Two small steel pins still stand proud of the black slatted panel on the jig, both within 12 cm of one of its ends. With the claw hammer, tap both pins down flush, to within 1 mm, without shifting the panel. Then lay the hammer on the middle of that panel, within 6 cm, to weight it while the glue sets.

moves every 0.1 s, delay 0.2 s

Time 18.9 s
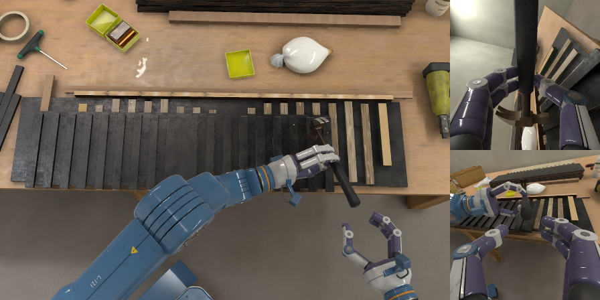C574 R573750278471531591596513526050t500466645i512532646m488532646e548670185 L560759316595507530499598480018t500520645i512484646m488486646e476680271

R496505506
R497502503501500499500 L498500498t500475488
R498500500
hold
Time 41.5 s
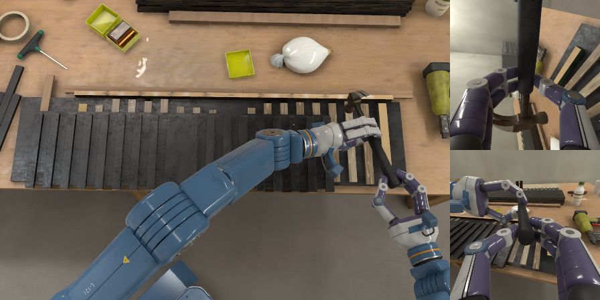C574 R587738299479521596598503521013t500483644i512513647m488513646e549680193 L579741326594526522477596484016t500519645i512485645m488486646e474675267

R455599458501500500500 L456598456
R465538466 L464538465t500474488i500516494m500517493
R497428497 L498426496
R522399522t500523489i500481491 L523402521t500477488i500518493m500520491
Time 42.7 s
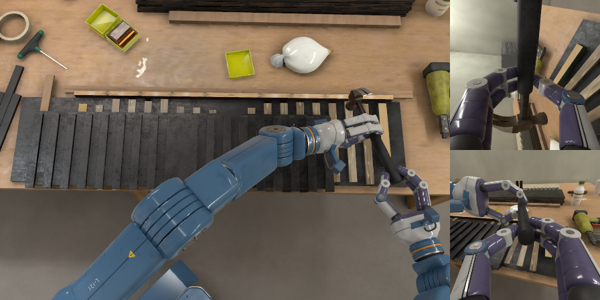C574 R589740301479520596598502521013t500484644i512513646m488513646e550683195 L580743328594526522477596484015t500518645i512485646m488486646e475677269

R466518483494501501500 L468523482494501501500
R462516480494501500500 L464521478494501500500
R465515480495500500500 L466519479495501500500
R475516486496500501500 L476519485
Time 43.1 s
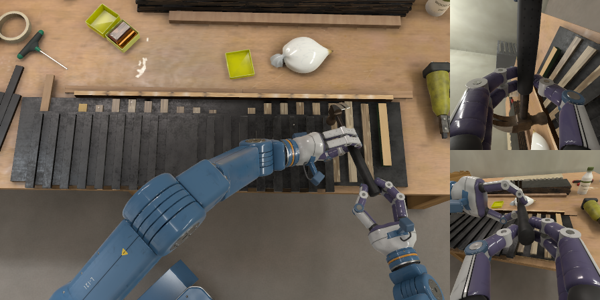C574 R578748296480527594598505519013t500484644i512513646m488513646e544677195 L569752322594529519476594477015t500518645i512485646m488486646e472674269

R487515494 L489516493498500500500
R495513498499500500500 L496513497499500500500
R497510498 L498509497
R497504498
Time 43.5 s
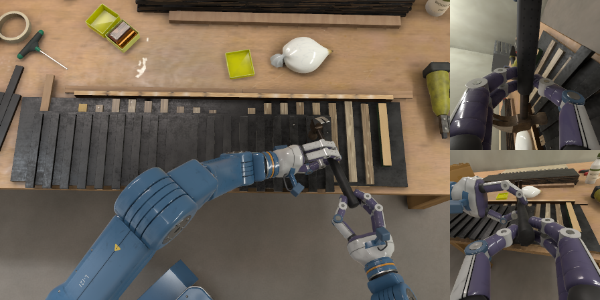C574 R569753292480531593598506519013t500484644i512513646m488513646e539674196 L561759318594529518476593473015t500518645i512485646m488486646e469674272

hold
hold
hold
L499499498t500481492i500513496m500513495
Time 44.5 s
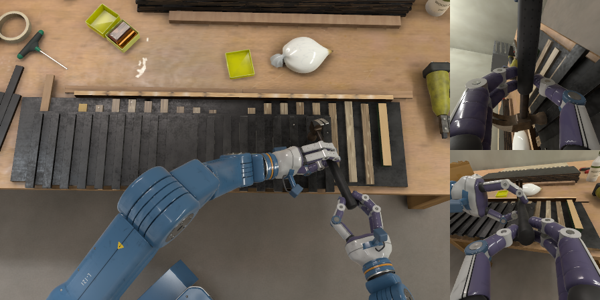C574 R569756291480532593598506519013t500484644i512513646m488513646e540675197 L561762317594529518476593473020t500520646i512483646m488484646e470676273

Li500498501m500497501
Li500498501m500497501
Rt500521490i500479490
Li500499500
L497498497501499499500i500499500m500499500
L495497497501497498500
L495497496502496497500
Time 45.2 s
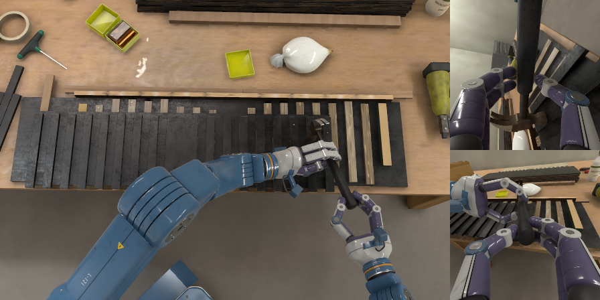C574 R569756291480532593598506519013t500484644i512513646m488513646e540675197 L561762317594530518476593473027t500523645i512479646m488479646e470676273

L495497497502496497500
hold
hold
hold
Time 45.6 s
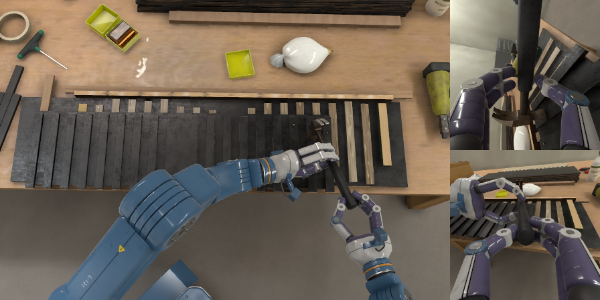C574 R569756291480532593598506519013t500484644i512513646m488513646e540675197 L559761317594526523480594474028t500523645i512478646m488478646e471676271

Lt500495500i500505500m500505500
hold
Lt500495500
Lt500501500i500505500m500505500
Li500505500m500505500
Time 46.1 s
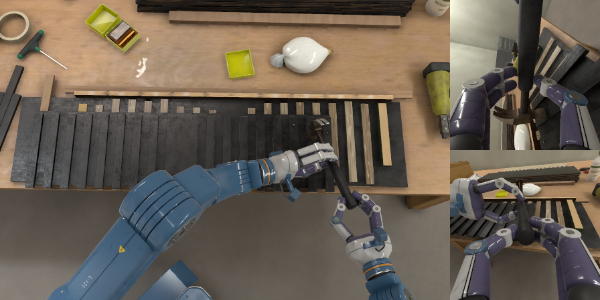C574 R569756291480532593598506519013t500484644i512513646m488513646e540675197 L559761317594526523481595474023t500521646i512481646m488481646e471676271

Lt500498499i500501500m500501500
Lt500487496i500506498m500505498
L499500498t500477491i500512495m500512495
Lt500473487i500518492m500518492
Lt500475488i500519492
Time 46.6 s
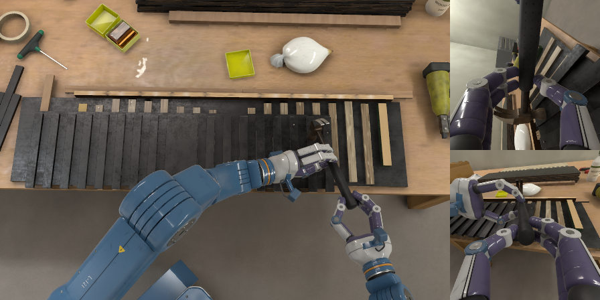C574 R569756291480532593598506519013t500484644i512513646m488513646e540675197 L559761317594526523481595474020t500520646i512483647m488484647e471675271

Lt500475488i500520491m500519491
Lm500519492
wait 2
R499493500 L500493499
R503486501501500500500 L504486501501500499500
R512478505502500500500 L513475505503500499500
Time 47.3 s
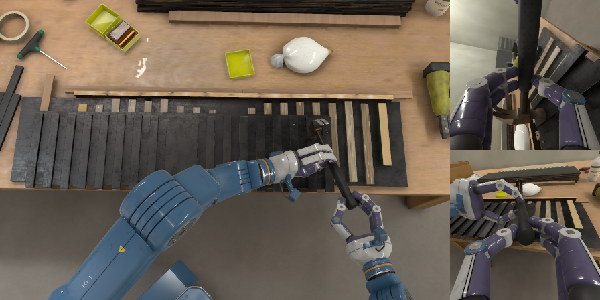C574 R569756291480532593598506519013t500484644i512513646m488513646e540675197 L559761317594526523481595474016t500518645i512484646m488484646e471676271

R522473509504500500500 L523468510504500499500
R530470513505500500500 L531464514505500499500
R532472514505500500500 L532465514505499499500
R527477512504500499500 L527469512504499499500
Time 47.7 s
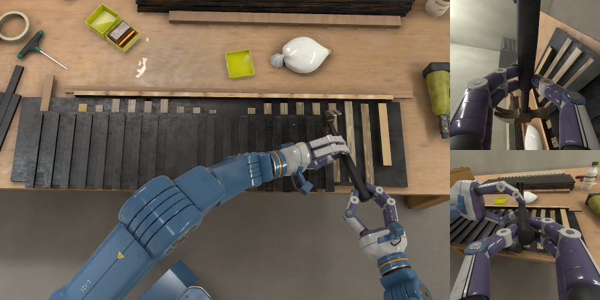C574 R576747295480528594598505520013t500483644i512513646m488513646e542674195 L566752320594524524481595477016t500518645i512484646m488485646e471673268

R518483508503500499500 L518477508503500499500
R508490503 L508486503
L501493499
hold
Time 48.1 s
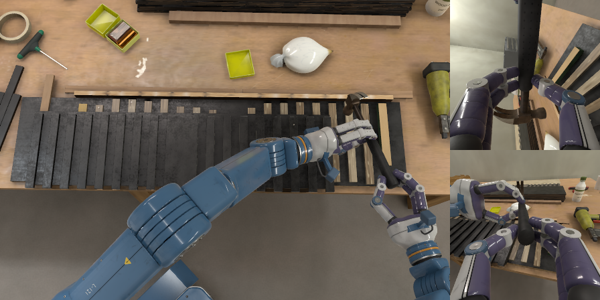C574 R587739300479524595598503521013t500483644i512513646m488513646e548678193 L577742325594523526482596481016t500518645i512484646m488485646e474673266

R497499498 L498497498501500499500
hold
hold
R476562477 L477560475
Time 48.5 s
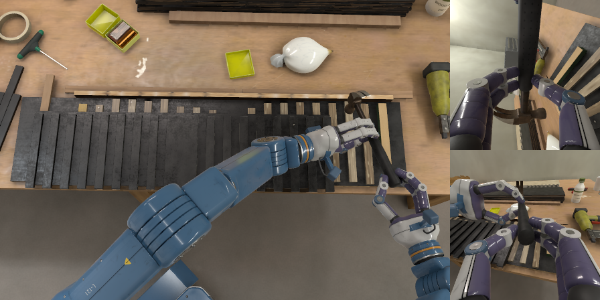C574 R588738300479524595598503520013t500483644i512513646m488513646e548679193 L578741326594522526482597482016t500518645i512484646m488485646e474674266

R461604461t500521491i500478489m500482492 L461602460501499500500
R487532487501500501500 L486534485
R522428523 L524426523
R524411525 L525412524
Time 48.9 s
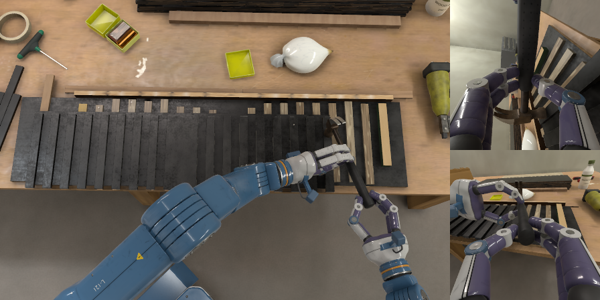C574 R579764291480524595598504520013t500483644i512513646m488513647e550684196 L569765317594522527483597483016t500517645i512484646m488483647e478681268

R506457507 L505456506
L499491499
hold
R496512497 L497511496
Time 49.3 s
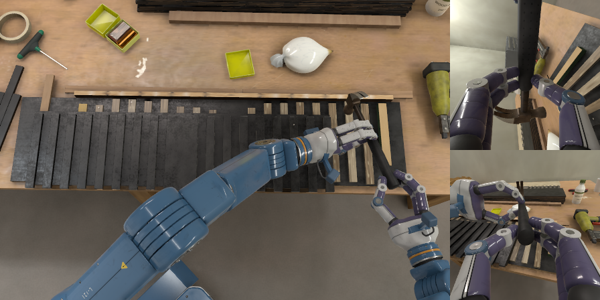C574 R587737299479523595598503521013t500483644i512513646m488513646e548679193 L576740324594522527482597483016t500518645i512484646m488485646e474673265

R477563478500500501500 L478562477500500500500
R465600466 L464599464
R490530490500500501500 L489531488500499501500
R523426524500499501500 L525424523
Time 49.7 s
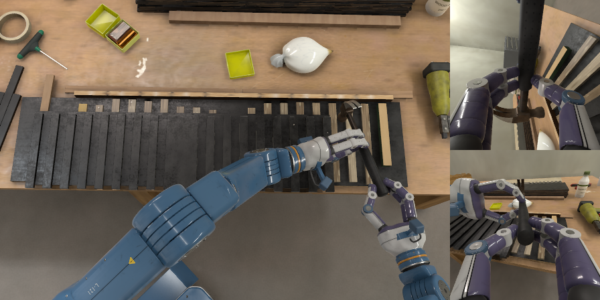C574 R582754294479523595598504521013t500483644i512513646m488513646e549681194 L571757320594523527481597482016t500518645i512484646m488485646e476676266

R524409524 L525409524t500478490m500521491
R506454506 L505450506
R499490499 L498490498
hold
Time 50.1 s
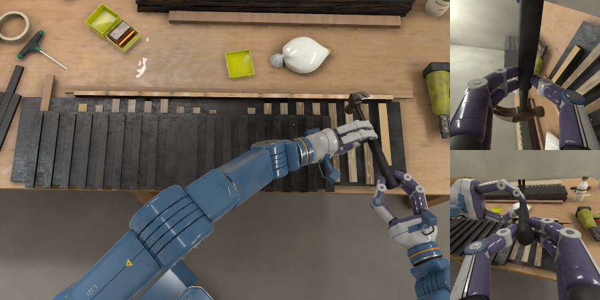C574 R587739299477523595597505522013t500483644i512513646m488513646e549680193 L577742325593523528481597482015t500517645i512484646m488485646e475673265

R499502500 L500501499
R488505494499501500500 L489504493499500499500
R478509488498500500500 L478510487498500500500
R471516485496500501500 L471519484496500500500
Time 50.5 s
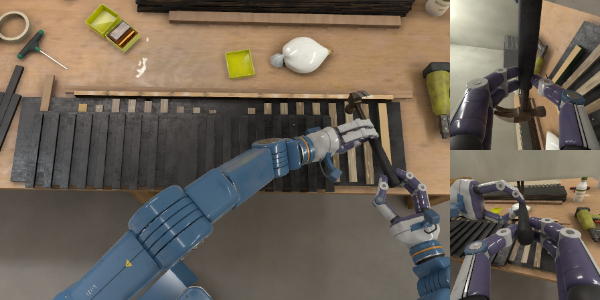C574 R588739300478523595597505522013t500483644i512513646m488513646e549679193 L577742325593524528481596482015t500517645i512484646m488485646e474672264

R470520486496500501500 L470523484495500500500
R468524485495500502500 L469526484495500501500
R470522486495499501500 L471523485496500501500
R478518489 L479519488
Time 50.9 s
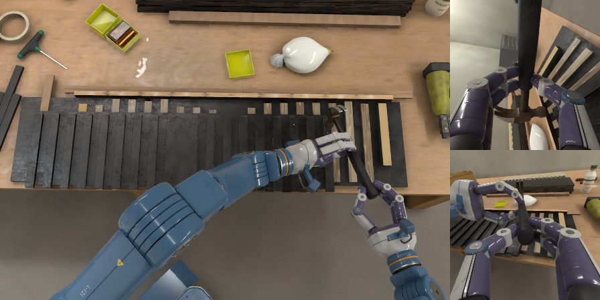C574 R578745295478528594597507521013t500483644i512513646m488513646e544675194 L567749320593526527480595477015t500517645i512485646m488485646e472671265

R488514494 L488515493499500500500
R496512497499500501500 L496511497
R498510498 L499509498
R498505498 L499504498
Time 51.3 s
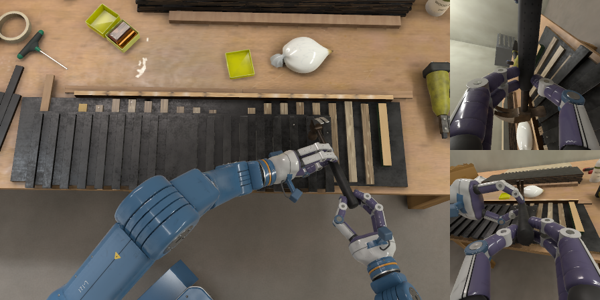C574 R569754291477531592597508522013t500483644i512513646m488513646e540674196 L558759316592528526479594473015t500517645i512485646m488485646e470672268

hold
hold
hold
Lt500482492i500514494m500514494
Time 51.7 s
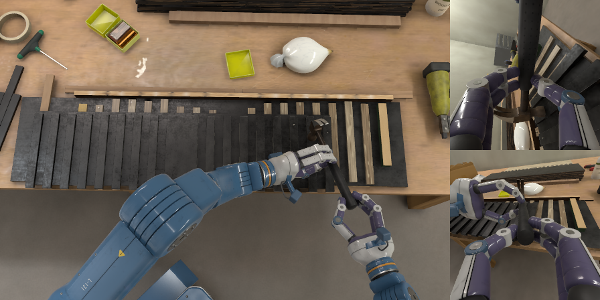C574 R569756291476532592597509522013t500483644i512513646m488513646e541676197 L559761316592528526479594473015t500517645i512485646m488485646e471674269

L498499498t500494498i500505498m500505498
Lt500501500i500499500m500499500
Lt500503500i500497500m500497500
Lt500505500i500495500m500496500
Lt500505500i500495500m500494500
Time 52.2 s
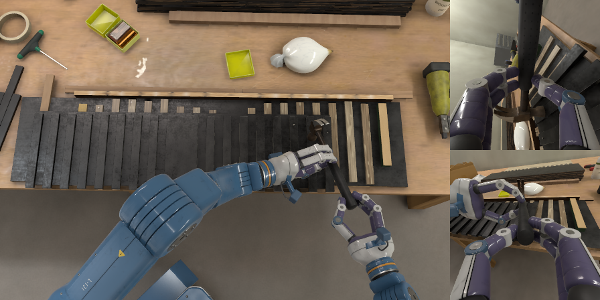C574 R569756291476532592597509522013t500483644i512513646m488513646e541676197 L559761316592528526479594473017t500518645i512483646m488484647e471674269

Lt500503500
Lm500497500
hold
hold
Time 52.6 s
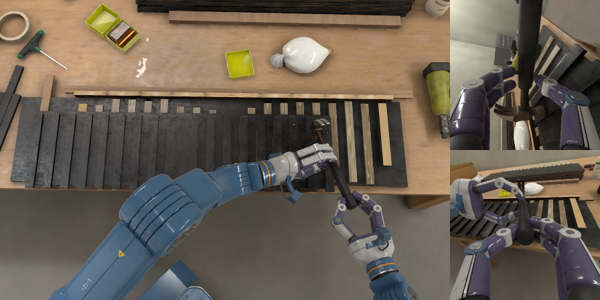C574 R569756291476532592597509522013t500483644i512513646m488513646e541676197 L559761316593528526479594473029t500524645i512478647m488478647e471674269

hold
L500500499
L501500500500501499500
L502500500501502498500
L501500500501503498500
L500499499
L499499499500500499500
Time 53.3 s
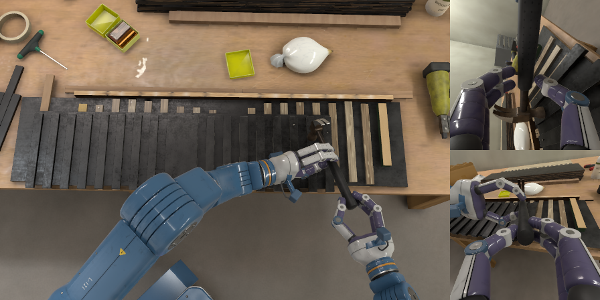C574 R569756291476532592597509522013t500483644i512513646m488513646e541676197 L559761317593527525480594473029t500524645i512478647m488478647e471675270

hold
L499499498
L499499498500501500500t500495500i500505500m500505500
L500498498499502502500
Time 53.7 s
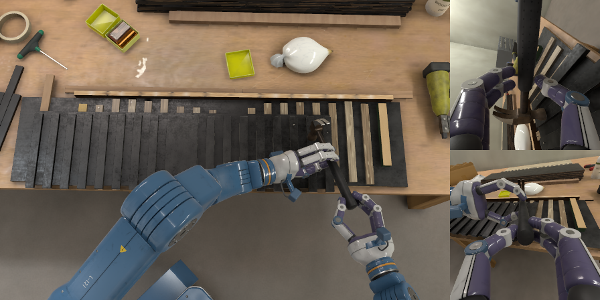C574 R569756291477532592597509522013t500483644i512513646m488513646e541676197 L560761317594525524481595474029t500524645i512478647m488478647e471676271

L500498499498502505500t500495500i500505500m500505500
Lt500501500i500505500m500505500
Lt500496499i500503499m500503499
Lt500485494i500510496m500510496
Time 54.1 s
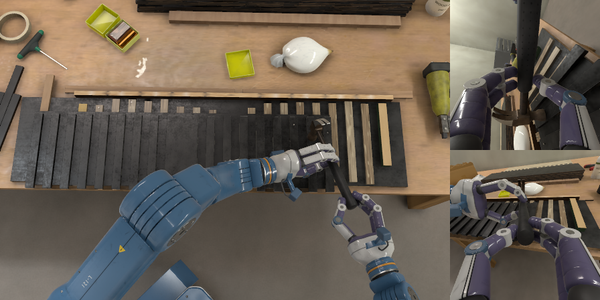C574 R569756291476532592597509522013t500483644i512513646m488513646e541676197 L560762317594527522479594473022t500520646i512481647m488481647e471675271

Lt500475489i500516493m500516493
Lt500473487i500518492m500518492
hold
Lt500475488i500518493
hold
R498498499 L499498498
R499493499 L500493499
R502487501501500500500 L503486500
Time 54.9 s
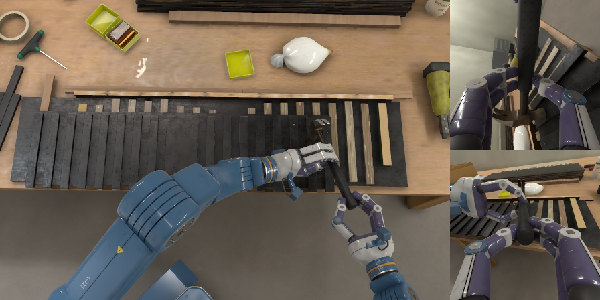C574 R569756291477532592597509522013t500483644i512513646m488513646e541676197 L560761317593530521476593473018t500519645i512483646m488484646e470675271

R512479505502500499500 L512476505502500499500
R522474509504499498500 L521469509504500498500
R529471513505499498500 L529466513505499498500
R531472514505499498500 L531467514505499498500
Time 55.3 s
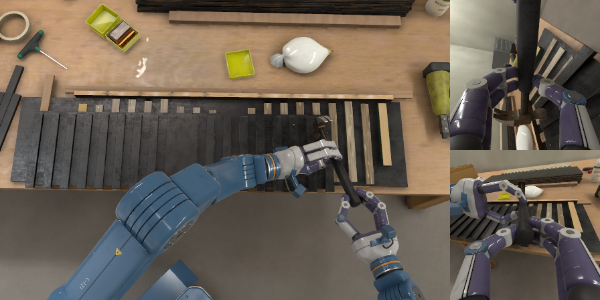C574 R571753292476531592597509522013t500483644i512513646m488513646e542675195 L561759318593530521476593473018t500519645i512483646m488484646e470673269

R527476512504499498500 L526470511504499498500
R517483507503500499500 L517478507503499498500
R507490502 L508486502
hold
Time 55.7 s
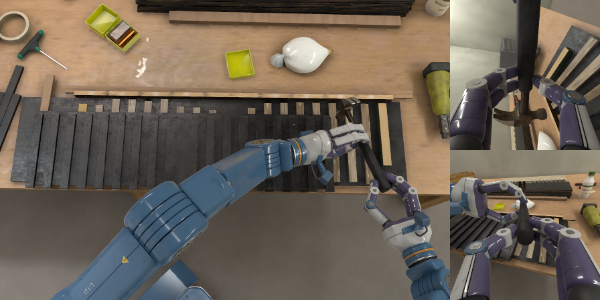C574 R585741299475526593597504525013t500483644i512513646m488513646e548679193 L575745324593526524479595479018t500519645i512483646m488484646e473673266

hold
hold
R477562479 L478561477500500500500
R463604464500500501500 L463603463
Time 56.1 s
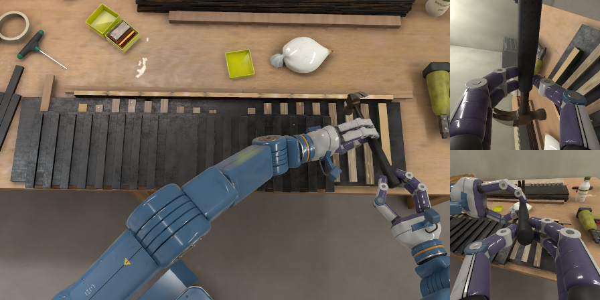C574 R587738300476525594597504524013t500483644i512513646m488513646e549680193 L578742325594525525480596480018t500519645i512484646m488484646e474673265

R488531489 L487533487
R521428522500499500500 L522427521
R523407524 L524410523500500500500t500478489i500520492m500521492
R505456506t500522490i500479489m500484493 L505454506t500476489m500518493
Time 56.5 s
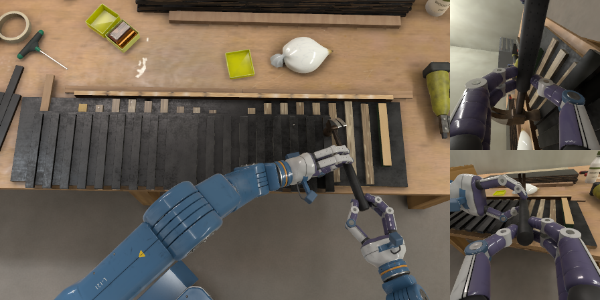C574 R580761293475525594597506524013t500483645i512513646m488513646e551686196 L570764318593525525480596480017t500517644i512483647m488482646e478681268

hold
L501500501
R498500498 L498499497
R484492484500500501500 L484490483500500500500
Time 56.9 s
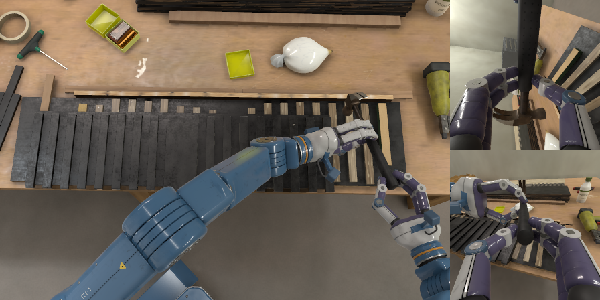C574 R587737299475525593597504525013t500483645i512513646m488513646e549680193 L576741324593525525480596480017t500518645i512484646m488484646e474672265

R472485472 L472484471500499500500
R477487477 L477486476
R489504490 L491504489
R500564500 L502563500
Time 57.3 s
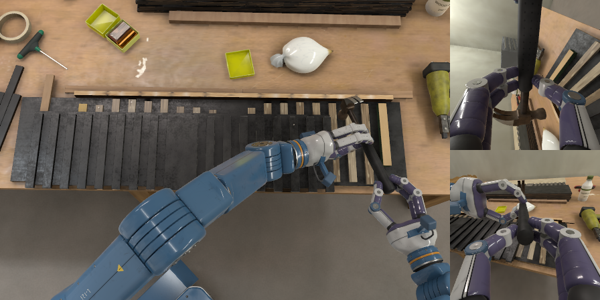C574 R582736295475525593597505525013t500483645i512513646m488513646e546673190 L572739320593526526479595479017t500518645i512484646m488484646e471667261

R502616503 L504616502
R501556501 L501556500
R498437498 L498435498
R492388493 L491394492t500480490i500521491m500524490
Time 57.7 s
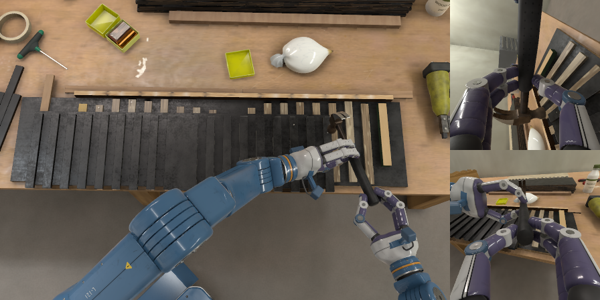C574 R580758293474525593597505525013t500483645i512513646m488513646e551685195 L570761318593526526479595479017t500518645i512484646m488484646e478680267

R488432490 L489429490t500476488i500519491m500517492
L497484496500500501500
hold
hold
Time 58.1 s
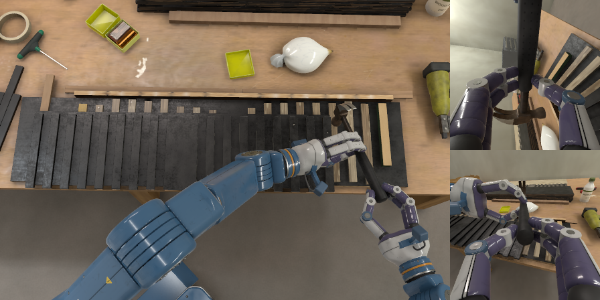C574 R578733291475525594597504525013t500483645i512513646m488513646e544671189 L568736316593525526480596480017t500518645i512483647m488484646e470665259

R498505501 L498505500
R487502493500500500500 L487502492500500499500
R480511490498500500500 L479511490498500499500
R479526495496500501500 L479528494497500500500
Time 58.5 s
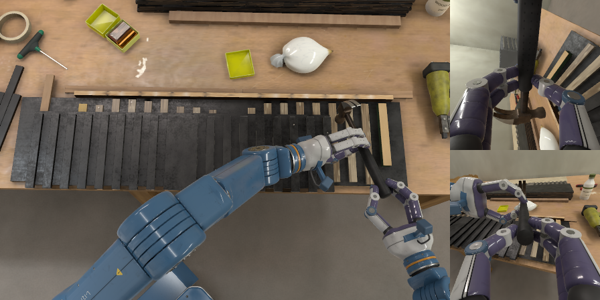C574 R582737294474526593597506525013t500483645i512513646m488513646e545671189 L572741320593528526478595478017t500518645i512484646m488484646e470665260

R481536499496500501500 L481539498496500501500
R481535499496500501500 L482538498496500501500
R484526496 L484527496
R489518495 L489518495
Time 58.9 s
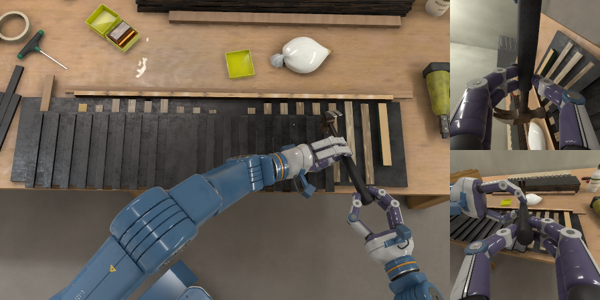C574 R574746292474529592597508525013t500483645i512513646m488513646e542673193 L563750317592529525478594474017t500518645i512483646m488484646e470668264

R495512497 L495511497500500500500
R498509499 L499508498
R499504499 L499503499
R498500498 L498499498
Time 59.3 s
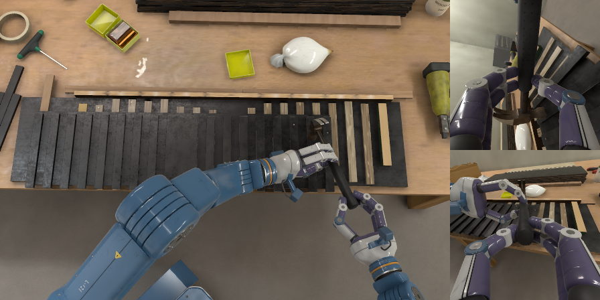C574 R570755291474531591596509525013t500483645i512513646m488513646e542676196 L559760316592530524477593472017t500518645i512483646m488484646e471673269

R497498498500500500500
hold
Lt500478489i500518492m500517493
L499499498t500489496i500509497m500508497
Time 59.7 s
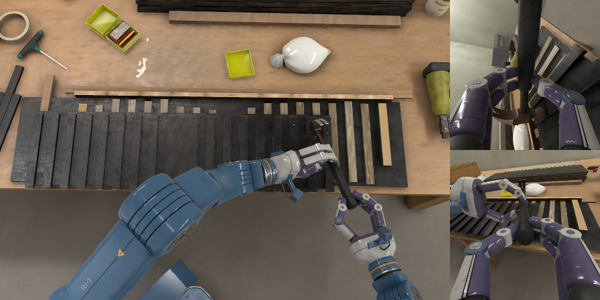C574 R570756291474531591596509525013t500483645i512513646m488513646e543677196 L559761316592530524477593472017t500518645i512483646m488484646e471674270

Lt500501500i500499500m500499500
Lt500502500i500498500m500498500
Lt500504500i500496500m500496500
Lt500506500i500494500m500494500
Lt500506500
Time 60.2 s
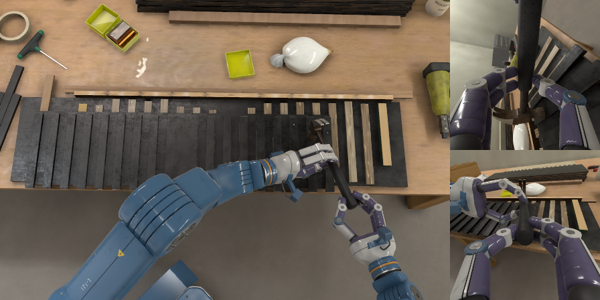C574 R570756291474531591596509525013t500483645i512513646m488513646e543677196 L559761316592530524477593472020t500519645i512482647m488482646e471674269

Lt500503500i500497500
hold
hold
hold
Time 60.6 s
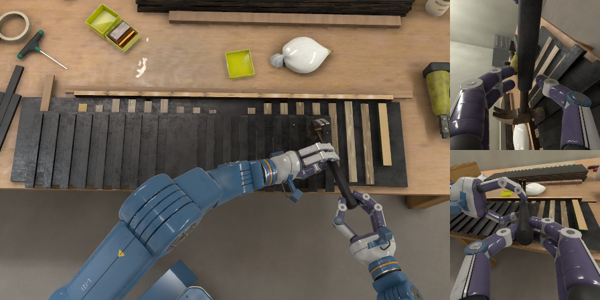C574 R570756291474531591596509525013t500483645i512513646m488513646e543677196 L559761316592530524477593472032t500525645i512476647m488476647e471674269

L500499496
L503498491500501500500
L505496487
L506496487500501500500
L505497489500501500500
hold
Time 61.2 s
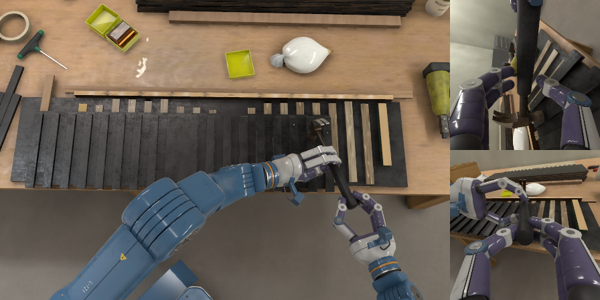C574 R570756291474531591596509525013t500483645i512513646m488513646e543677196 L560761315592530524477593472032t500525645i512476647m488476647e473673267

hold
Li500502500m500501500
L498498499500501500500t500496500i500506500m500505500
L498498498
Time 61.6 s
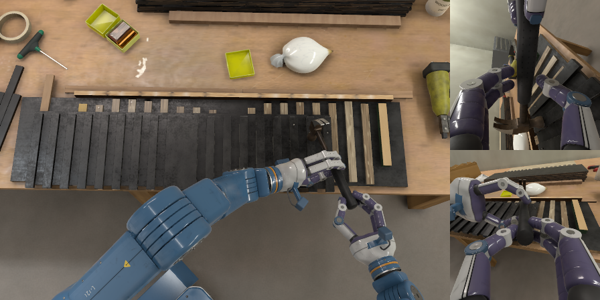C574 R570756291474531591596509525013t500483645i512513646m488513646e543677196 L562760311593530523476593473032t500525645i512476647m488476647e474673265

L498498498500501500500t500496500i500506500m500505500
Lt500496500i500506500m500505500
Lt500501500i500501499m500505500
Lt500501500i500500499m500505500
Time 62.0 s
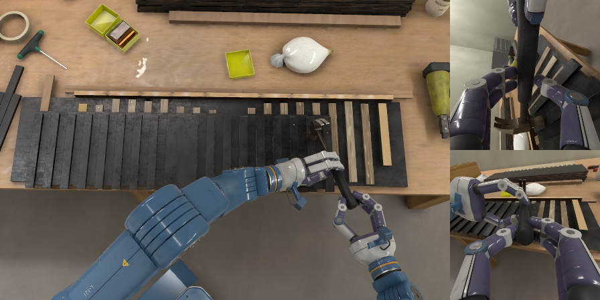C574 R570756291474531591596509525013t500483645i512513646m488513646e543677196 L562760311593530522476593473024t500522645i512481647m488481647e474673265

Lt500491497i500509497m500506498
Lt500480493i500516495m500512495
Lt500474488i500522491m500519491
hold
L499498498m500519491
R499493499 L500493499t500476489m500519492
R502487500 L503486500
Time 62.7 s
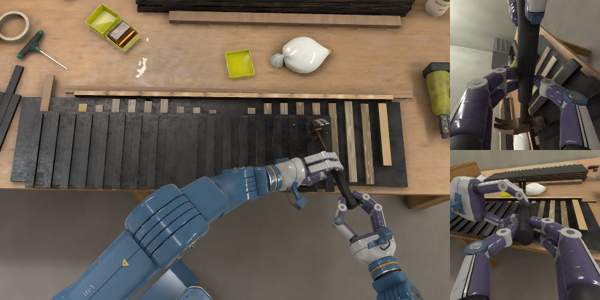C574 R570756291474531591596509525013t500483645i512513646m488513646e543677196 L562760311593530522476593473019t500520645i512483647m488484646e474673265

R511479504501500499500 L511477504502500499500
R520473508503499499500 L520469509503500498500
R527470511504499499500 L527465512504500498500
R530471513504500498500 L531465513505499498500
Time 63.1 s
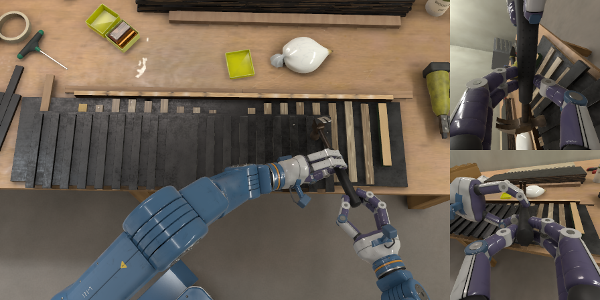C574 R572752293474531591596508525013t500483645i512513646m488513646e543676195 L564756313593530522476593473019t500520645i512484646m488485646e473671264

R526476510504500498500 L526471510504499498500
R517482506t500523489i500479490 L518478507503500498500
R507490502 L507487502
hold
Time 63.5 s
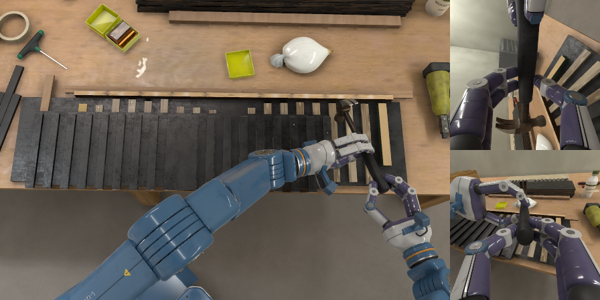C574 R584740298473527592596505527013t500483645i512513646m488513646e548679193 L576744318593527524478595478019t500520645i512484646m488485646e475671261

R497499498501500500500
hold
hold
R495497495501501501500 L496496495501500500500
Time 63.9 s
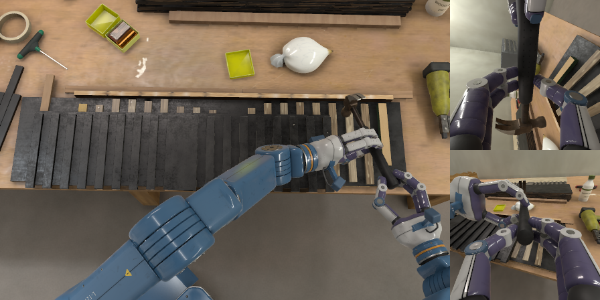C574 R587738299473527593596504527013t500483644i512513646m488513646e549680193 L579741319594526524479595479019t500520645i512484646m488485646e476671261

R490507491 L492505491501501501500
R479562479 L481561479
R473604473 L473603472
R493533493500501501500 L492534492
